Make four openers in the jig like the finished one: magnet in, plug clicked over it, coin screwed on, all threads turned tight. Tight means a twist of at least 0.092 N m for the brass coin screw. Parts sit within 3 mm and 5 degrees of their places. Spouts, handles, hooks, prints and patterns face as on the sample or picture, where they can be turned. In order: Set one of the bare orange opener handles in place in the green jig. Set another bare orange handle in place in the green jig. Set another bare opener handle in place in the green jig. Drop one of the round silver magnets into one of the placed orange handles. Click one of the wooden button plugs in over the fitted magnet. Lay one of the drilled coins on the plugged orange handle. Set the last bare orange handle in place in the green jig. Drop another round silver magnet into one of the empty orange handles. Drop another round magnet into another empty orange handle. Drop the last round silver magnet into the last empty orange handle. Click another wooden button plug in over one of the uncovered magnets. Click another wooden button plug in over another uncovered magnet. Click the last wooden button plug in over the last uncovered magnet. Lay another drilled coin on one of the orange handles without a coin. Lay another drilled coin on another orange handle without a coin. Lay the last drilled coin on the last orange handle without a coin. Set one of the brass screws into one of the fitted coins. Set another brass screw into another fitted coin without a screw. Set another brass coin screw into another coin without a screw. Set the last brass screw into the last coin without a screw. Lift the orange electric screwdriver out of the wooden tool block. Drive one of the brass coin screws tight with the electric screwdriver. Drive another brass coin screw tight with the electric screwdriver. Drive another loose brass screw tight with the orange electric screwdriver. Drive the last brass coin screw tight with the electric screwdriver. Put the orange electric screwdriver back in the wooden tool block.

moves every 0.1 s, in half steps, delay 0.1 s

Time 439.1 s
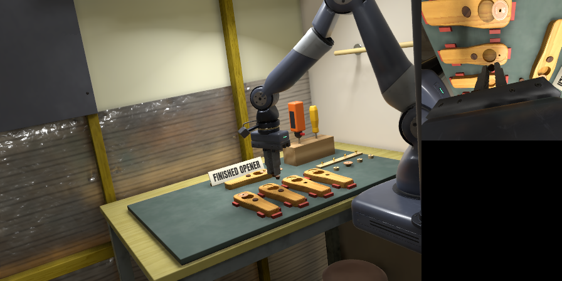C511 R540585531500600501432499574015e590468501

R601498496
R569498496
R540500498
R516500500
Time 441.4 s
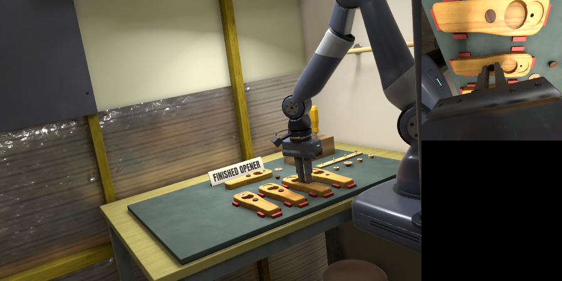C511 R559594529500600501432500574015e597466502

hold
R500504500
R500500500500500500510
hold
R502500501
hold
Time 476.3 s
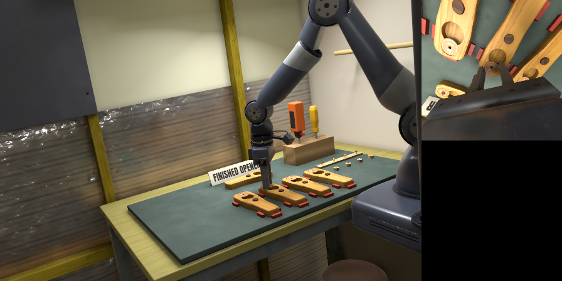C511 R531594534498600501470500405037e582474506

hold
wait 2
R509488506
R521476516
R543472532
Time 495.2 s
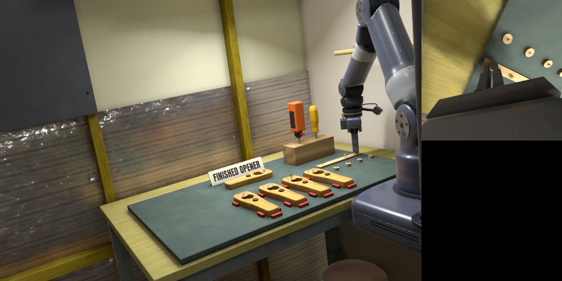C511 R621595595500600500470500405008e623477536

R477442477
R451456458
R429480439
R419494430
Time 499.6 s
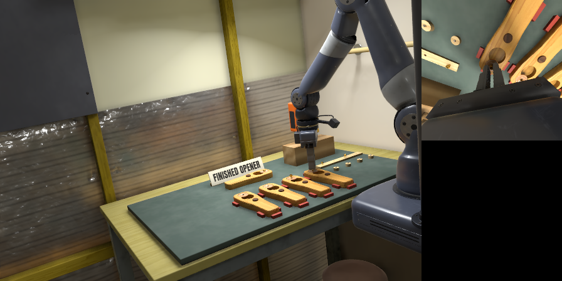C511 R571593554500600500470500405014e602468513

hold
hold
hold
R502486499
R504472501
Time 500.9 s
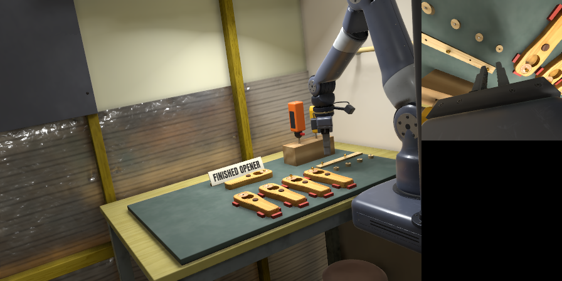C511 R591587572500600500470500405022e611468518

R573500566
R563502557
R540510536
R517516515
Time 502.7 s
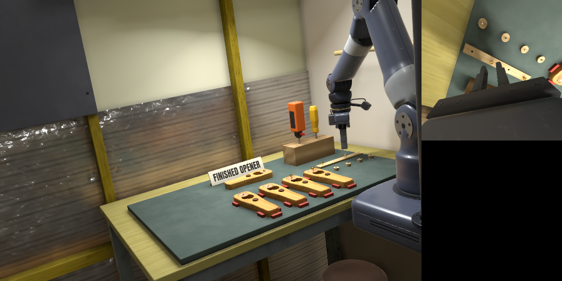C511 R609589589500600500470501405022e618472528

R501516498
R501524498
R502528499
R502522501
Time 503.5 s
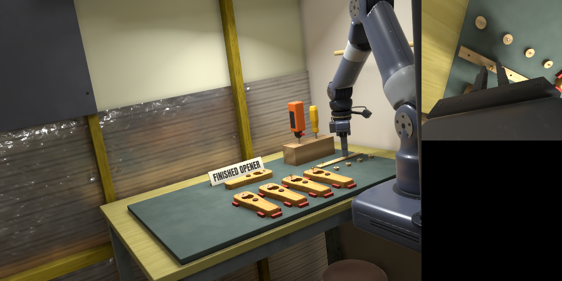C511 R609596589500600500470501405022e617475533

hold
hold
R501498498500500500484
hold
hold
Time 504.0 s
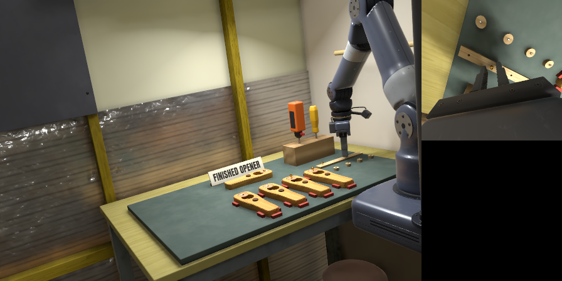C511 R609596589500600500470501405017e617475533

hold
R502500499
hold
R501500498500500500497
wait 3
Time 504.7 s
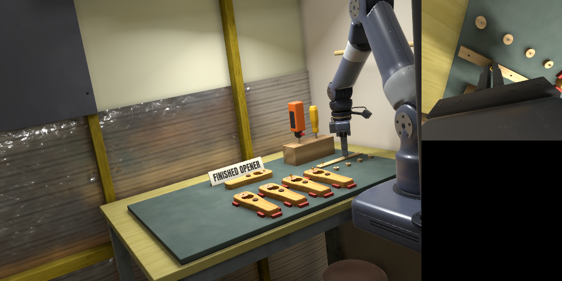C511 R609596589500600500470501405008e617475533

R500488500
R499474498
R492454492
R480440482
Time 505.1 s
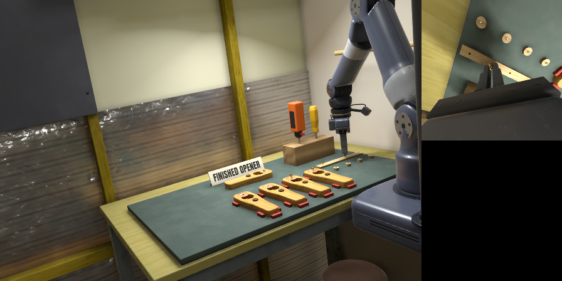C511 R609593588501600500470501405008e617474531

R456454465
R433478451
R421492441
R418498436
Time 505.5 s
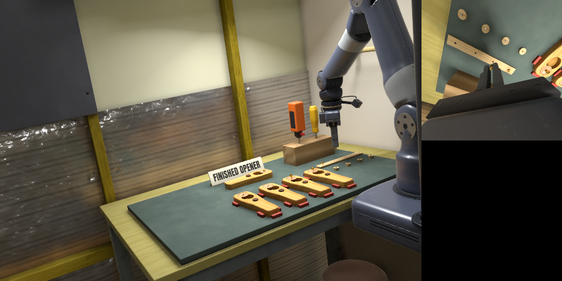C511 R597585580501600501470501405008e614469522

R416500436
R415500438
R415498438
R418500436
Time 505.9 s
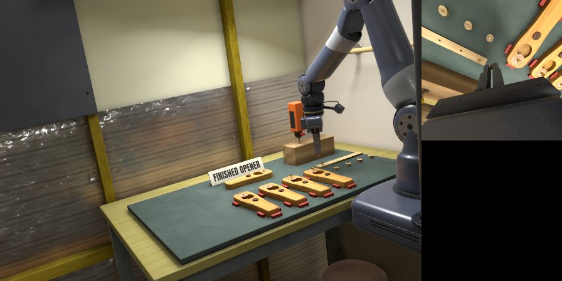C511 R578585567501600501470501405008e608467515

R416500436
R417500438
R417500438
R417500438
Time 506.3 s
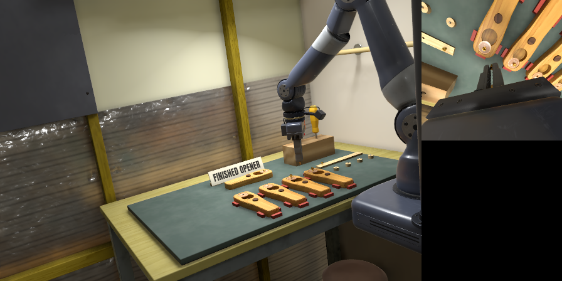C511 R559585554501600501470501405008e601467510

R417498438
R415498438
R423500442
R431500448
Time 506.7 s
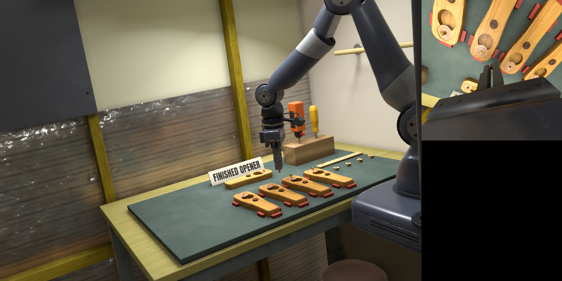C511 R540585540501600501470501405008e592469505

R452500464
R476498481
R492498492
hold
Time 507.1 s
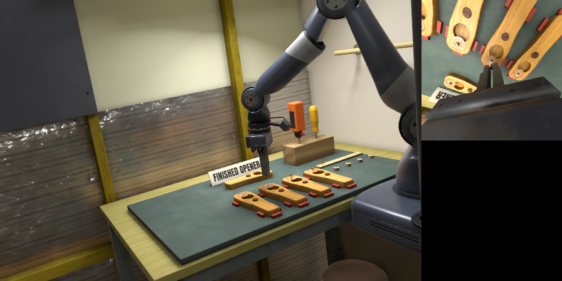C511 R531584534501600501470501405008e586471503

hold
hold
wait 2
R506498502
hold
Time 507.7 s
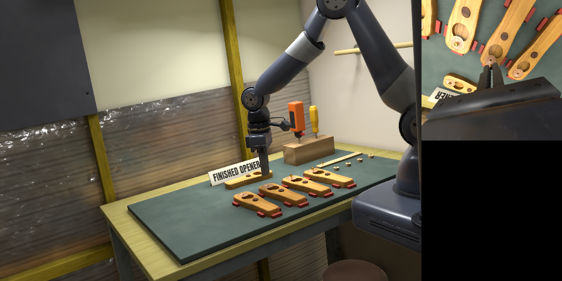C511 R531585534500600501470501405008e586471503

hold
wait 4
R502506501
R502514501
R502524501
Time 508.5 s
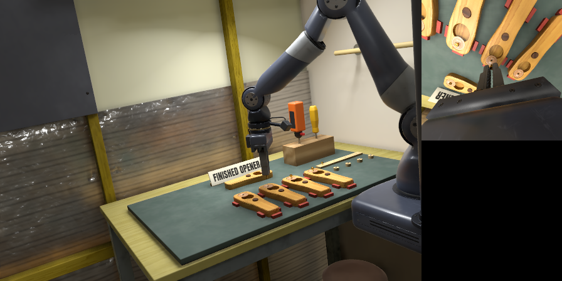C511 R531585534500600501470501405008e586471503

R502528501
R502522501
R502514501
R504510501
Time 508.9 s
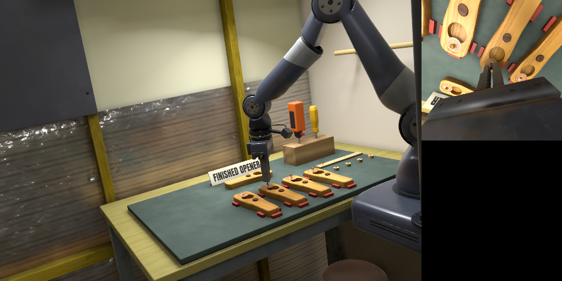C511 R531590534500600501470501405008e583473505

R504508501
R502506501
R502504501
R502502501
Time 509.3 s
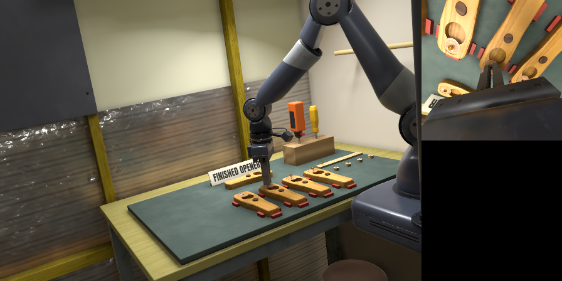C511 R531593534500600501470501405008e582473505

hold
hold
R502500501
R502500501500500500508
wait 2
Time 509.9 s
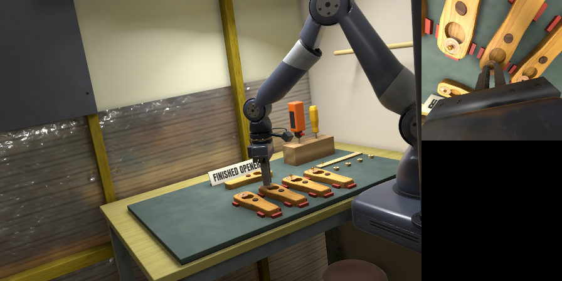C511 R531593534500600501470501404016e582473506

hold
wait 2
R504484501
R507468504
R526458519
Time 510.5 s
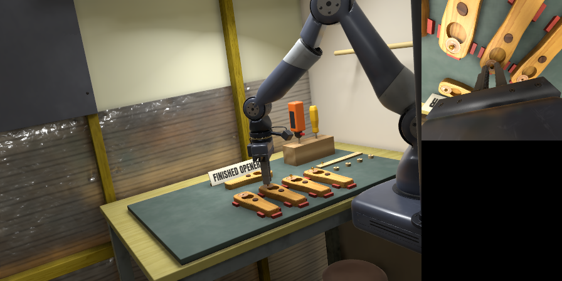C511 R531591534500600501470501404016e583473505

R548458538500500500506
R568472554
R584488566
R590498572
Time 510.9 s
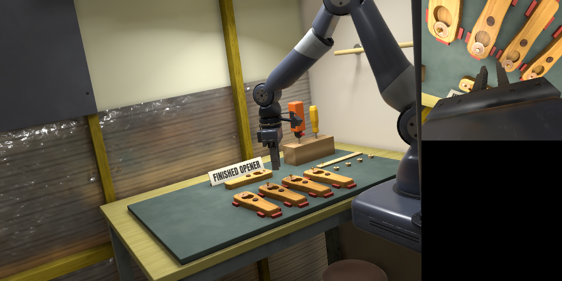C511 R543584543500600501470501404022e592469505

R590500574
R588500574
R588498572
R589498570
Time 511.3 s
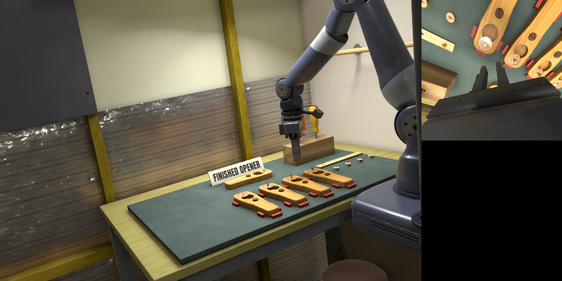C511 R562584559500600500470500405022e600467511

R586502571
R580510565
R570518556
R544524537
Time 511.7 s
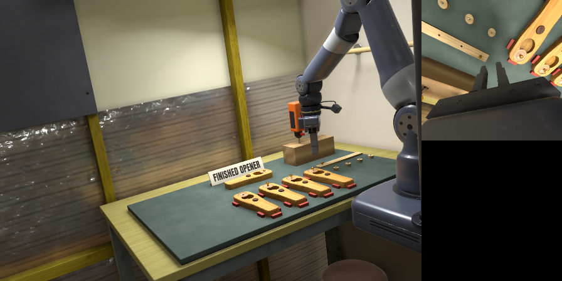C511 R581585573500600500470500405022e607468517

R519524515
R507516504
hold
hold
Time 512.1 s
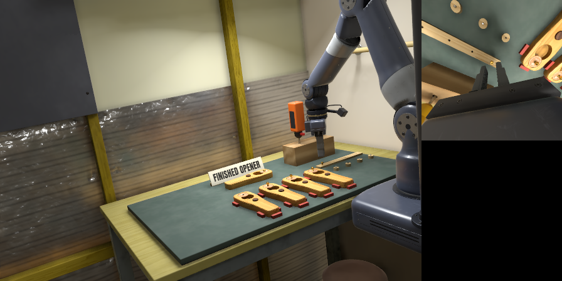C511 R585589576500600500470500404022e608470522

hold
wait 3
R499500498
hold
hold
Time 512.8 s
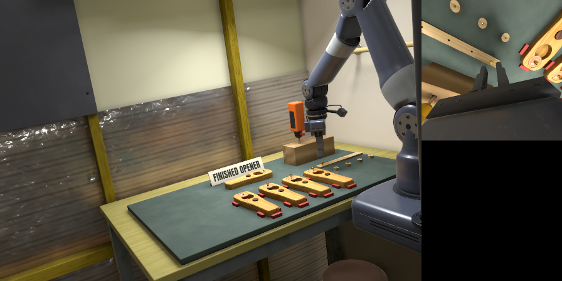C511 R585589576501600500470501404022e608470522

R502498501
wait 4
R502506499
R502516499
R501526498
R500528500
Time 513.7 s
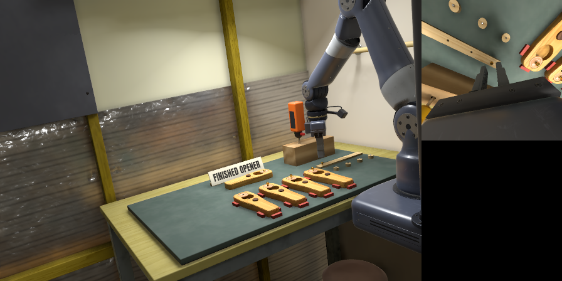C511 R585591576501600500470501404022e607471523

R502520501
R502512499
R501506498
R500504500
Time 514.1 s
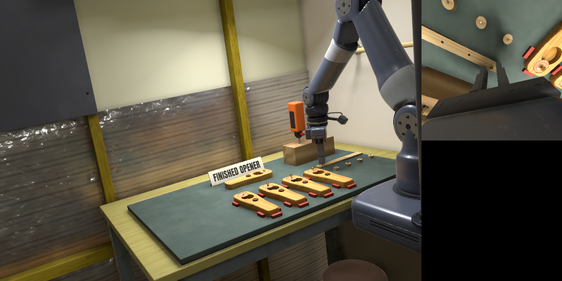C511 R585596576501600500470500404022e606473526

hold
hold
hold
R502498499500500500485
hold
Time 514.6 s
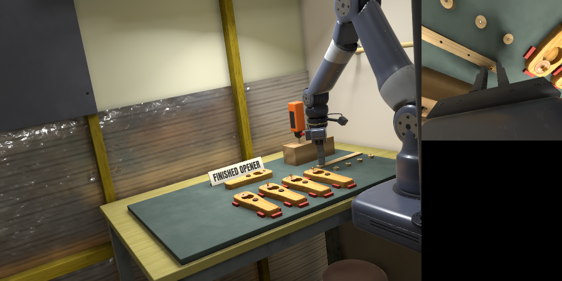C511 R585596576501600500470501404022e606473527

hold
hold
R501500498500500500497
hold
hold
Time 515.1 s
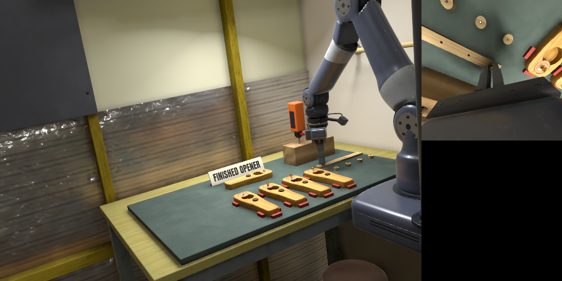C511 R585596576501600500470501404008e606473527

hold
R502486501
R499470498
R488450491
R473442478
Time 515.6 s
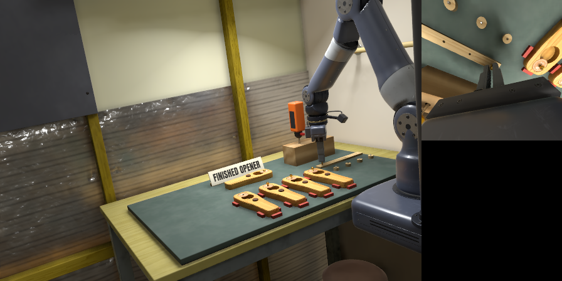C511 R585593576501600500470501404008e606472524

R449458459
R426480443
R414494435
R413500433
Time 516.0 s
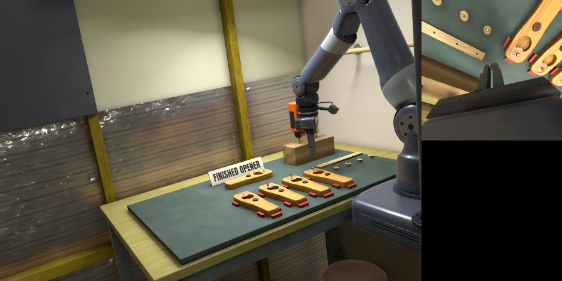C511 R574585568501600501470501404008e605468516

R413500431
R411500430
R413500433
R413500433
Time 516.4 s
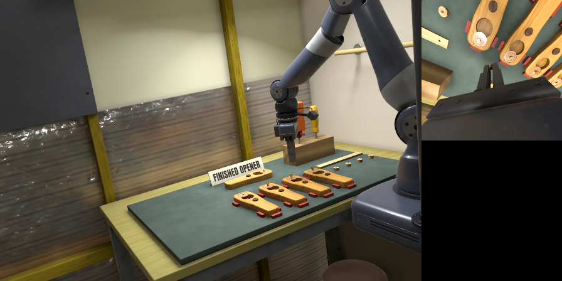C511 R554584554501600501470501405008e597468510

R411500432
R413500433
R413500433
R413500433
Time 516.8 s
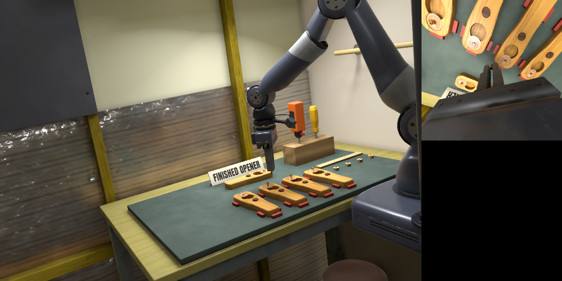C511 R534585540501600501470501405008e587471506

R416498436
R425498442
R449500459
R475500479
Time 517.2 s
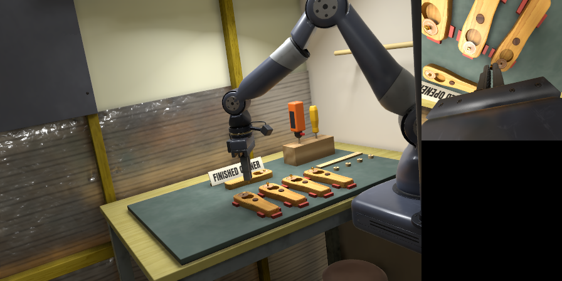C511 R515584526501600501470501405008e577475501

R490498491
hold
hold
hold
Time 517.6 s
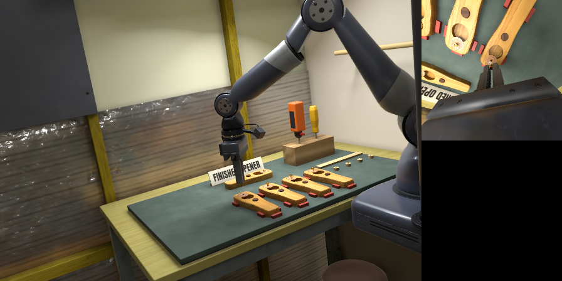C511 R511585523500600501470501405008e575477500

hold
hold
R503498503
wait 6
R502504499
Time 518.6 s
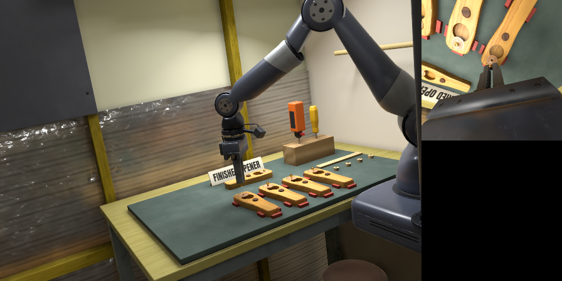C511 R511585524500600501470501405008e575476500

R502512499
R502524501
R502530501
R502522501
